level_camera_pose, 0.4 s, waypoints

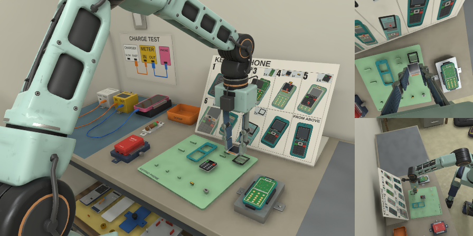R 130 414 656, 0 100 0, 73 0 -68, 34. Camera 493, -4 43 90, 100 9 0
R533604414500600500573500432034

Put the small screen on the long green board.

R541604393500600499576499435031
